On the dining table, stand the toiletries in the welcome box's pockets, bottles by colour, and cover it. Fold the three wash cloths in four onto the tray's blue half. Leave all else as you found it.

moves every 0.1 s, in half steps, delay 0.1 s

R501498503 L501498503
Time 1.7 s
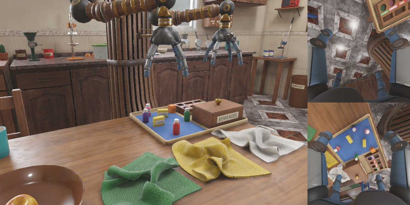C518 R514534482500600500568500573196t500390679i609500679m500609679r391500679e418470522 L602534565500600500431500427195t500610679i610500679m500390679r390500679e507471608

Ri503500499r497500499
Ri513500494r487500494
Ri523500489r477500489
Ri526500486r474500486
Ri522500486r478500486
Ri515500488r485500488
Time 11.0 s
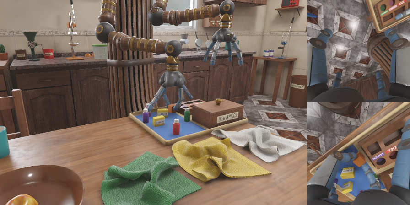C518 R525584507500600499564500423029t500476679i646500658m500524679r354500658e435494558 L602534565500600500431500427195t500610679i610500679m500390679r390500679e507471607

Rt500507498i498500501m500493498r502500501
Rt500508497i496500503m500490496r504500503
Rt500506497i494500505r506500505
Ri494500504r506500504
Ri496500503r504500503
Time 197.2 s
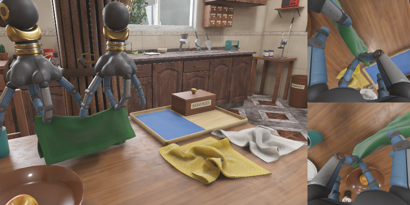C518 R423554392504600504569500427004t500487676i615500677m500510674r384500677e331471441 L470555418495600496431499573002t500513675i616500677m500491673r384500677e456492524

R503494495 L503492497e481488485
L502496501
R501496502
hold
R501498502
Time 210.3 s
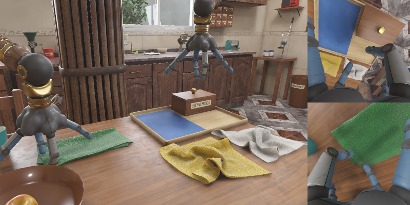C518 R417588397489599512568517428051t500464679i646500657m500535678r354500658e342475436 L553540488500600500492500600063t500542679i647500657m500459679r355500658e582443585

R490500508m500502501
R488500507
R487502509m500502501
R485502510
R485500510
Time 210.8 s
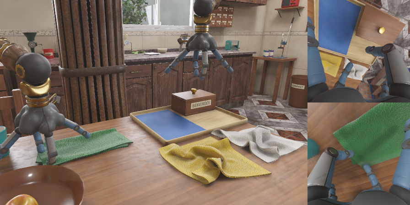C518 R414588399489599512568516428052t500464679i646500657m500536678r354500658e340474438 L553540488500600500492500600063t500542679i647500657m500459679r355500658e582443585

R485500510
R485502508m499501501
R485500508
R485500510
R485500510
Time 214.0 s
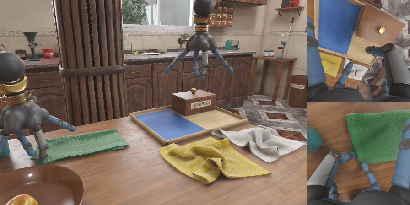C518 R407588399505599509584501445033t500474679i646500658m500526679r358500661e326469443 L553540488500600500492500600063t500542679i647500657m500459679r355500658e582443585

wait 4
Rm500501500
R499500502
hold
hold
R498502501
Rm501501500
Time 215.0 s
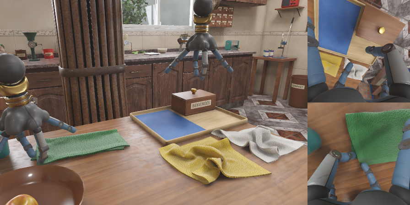C518 R407589399505599509584501445033t500474679i646500658m500526679r354500657e326470443 L553540488500600500492500600063t500542679i647500657m500459679r355500658e582443585

R499500502
hold
Rm500502501
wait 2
Rt500501500m500499500
Rt500504499i497500502m500495498r503500503
Rt500507497i493500506m500490496r507500506
Ri492500506r508500506
Rt500505498i492500506m500493497r508500506
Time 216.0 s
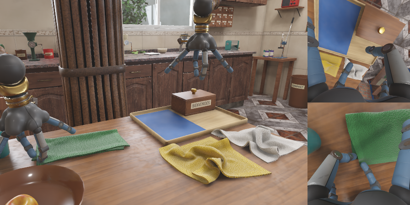C518 R407590399505599509584501445022t500479677i642500661m500520676r358500661e326470443 L553540488500600500492500600063t500542679i647500657m500459679r355500658e582443585

Ri492500506r508500506
Ri492500505r508500505
R498500501t500501500i492500505m500498500r508500505
Ri492500505r508500505
R499500502t500501500i492500505r508500505
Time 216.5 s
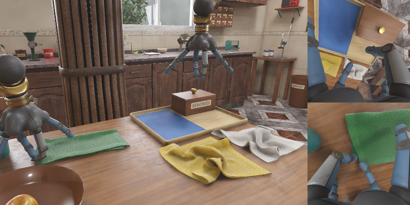C518 R407590399505599509584501445013t500482676i629500670m500515674r370500669e326470443 L553540488500600500492500600063t500542679i647500657m500459679r355500658e582443585

Rt500502500i492500505m500498500r508500505
Rt500501500i491500504m500499500r509500505
R499502502t500502500i493500503m500498500r509500505
Ri494500503m500498499
R499500502r509500504
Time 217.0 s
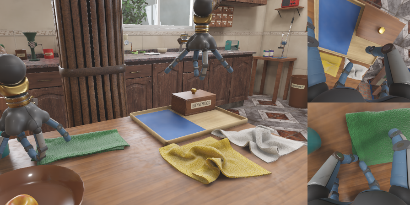C518 R407590399505600508584501445009t500484676i618500676m500513674r375500672e326470443 L553540488500600500492500600063t500542679i647500657m500459679r355500658e582443585

Rt500502499r509500504
Ri499500500m500499500r508500504
hold
hold
Rm500499500
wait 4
R501500504
hold
hold
hold
R499500504t500498501i503500499m500502501r502500501
R500496506t500487503i514500493m500514503r494500497
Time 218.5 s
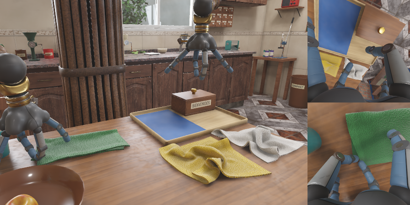C518 R407589399504600508584501445005t500486675i615500677m500511674r379500674e326470443 L553540488500600500492500600063t500542679i647500657m500459679r355500658e582443585

R501492511503494497500t500476504i525500485m500527505r487500492
R501490513503488497500t500477502m500529504r478500486
R500488515501484498500t500483501i516500489r481500487
R502486515498480499500i510500492m500511501r487500490
R504488516498476499500
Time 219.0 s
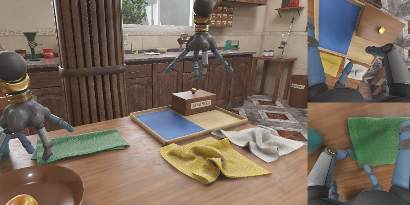C518 R408587402505599509588500452058t500461678i640500663m500539679r359500662e325468442 L553540488500600500492500600063t500542679i647500657m500459679r355500658e582443585

R503490519499476498500
R503492519499476498500r498500498
R501496519499474498500
R503498519499472498500
R504498518498470499500
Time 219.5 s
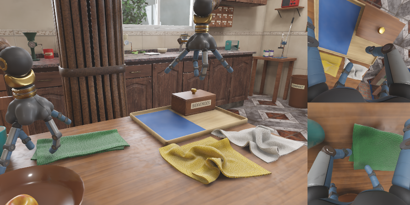C518 R409585406505600508597498474066t500458679i646500658m500543679r356500659e323464439 L553540488500600500492500600063t500542679i647500657m500459679r355500658e582443585

R502500515498470499500r497500497
R503500513499470498500
R501498511499470498500
R500498508499470498500
R499498504499470498500
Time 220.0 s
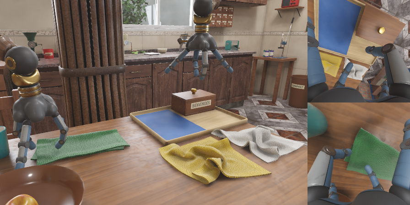C518 R410585410503600508600496504066t500458679i646500658m500543679r356500660e323460433 L553540488500600500492500600063t500542679i647500657m500459679r355500658e582443585

R499500504497468497500
R498500501497468497500
R499498502498470499500
R499498502498470499500
R500500500499470498500
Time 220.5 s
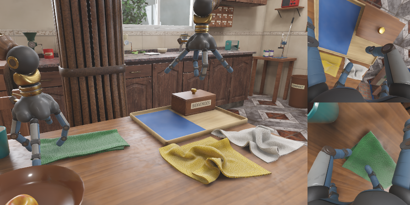C518 R410585410503600506593495536066t500458679i646500658m500543679r356500660e325454426 L553540488500600500492500600063t500542679i647500657m500459679r355500658e582443585

R499502502499472498500
R498504501497474497500
R498506501497474497500
R498508501498476499500
R499508502498478499500
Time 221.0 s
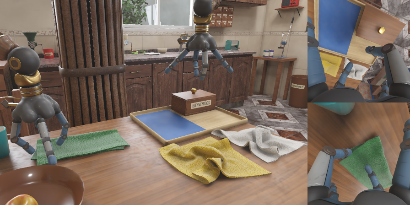C518 R410587410504600505580494560066t500458679i646500658m500543679r356500660e327451421 L553540488500600500492500600063t500542679i647500657m500459679r355500658e582443585

R499508502498478499500
R498506501499480498500e504504501
R499502502499482498500e493516517
R499500502
R498498501500498500500
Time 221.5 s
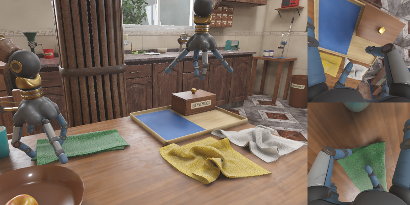C518 R410588410504600504567494574066t500458679i646500658m500543679r356500660e328452421 L553540488500600500492500600063t500542679i647500657m500459679r355500658e582443585

hold
hold
R502502501
R502506501
R499508502
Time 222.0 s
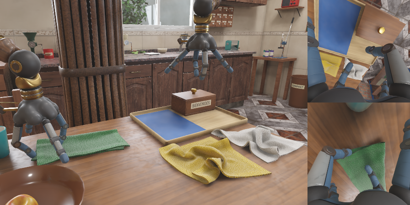C518 R410589410504600504567494574066t500458679i646500658m500543679r356500660e328452421 L553540488500600500492500600063t500542679i647500657m500459679r355500658e582443585

Rt500499500
R499502502
hold
Rt500499501
hold
Rt500498501
Rm499501500
R499504502
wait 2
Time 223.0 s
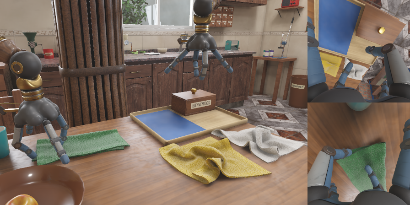C518 R410589410503600504567495574066t500458679i646500658m500543679r356500660e329452421 L553540488500600500492500600063t500542679i647500657m500459679r355500658e582443585

hold
R499504502498500501500
R501506504495500503500
Rt500497501
hold
R498504501501498498500t500498501
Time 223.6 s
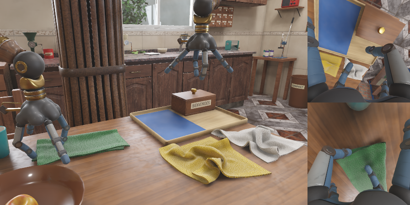C518 R410589410502600502567498574066t500457679i646500658m500542678r356500660e329453421 L553540488500600500492500600063t500542679i647500657m500459679r355500658e582443585

R498504501501496498500m499502501
R497504503500494500500
R497504503500492500500
R495506505500490500500
R495504505500488500500m501503501
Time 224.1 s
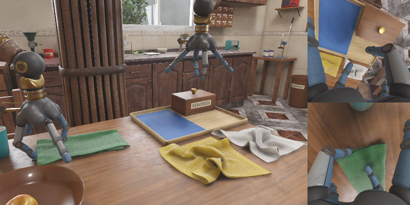C518 R410589411502600502563498577066t500457679i646500658m498542678r356500660e329452420 L553540488500600500492500600063t500542679i647500657m500459679r355500658e582443585

R495504505502488501500m502504501
R495504505502490499500t500497501m503505502
R495504505501490498500
R494506507500488500500t500496501m503505502
R494506507500488500500m503504501
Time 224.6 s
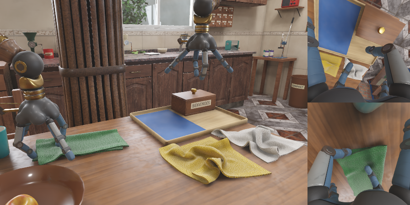C518 R409589411502600502556497583068t500456679i646500658m498544679r356500660e330450418 L553540488500600500492500600063t500542679i647500657m500459679r355500658e582443585

R495504505500490500500t500496501m504505501
R495504505500490500500
R495504505502490501500t500495501m503505501
R495504505502490501500t500496500m503505501
R495506505500490500500t500495500m502505501
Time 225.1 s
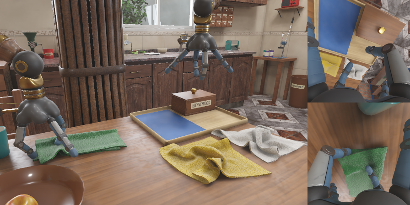C518 R409589412502600502548497588073t500454679i646500658m500546679r356500660e331448416 L553540488500600500492500600063t500542679i647500657m500459679r355500658e582443585

R495504505500490500500
R494504507500490500500t500495501m502506501
R494504507500492500500
R495504505500492500500
R495504503500494500500
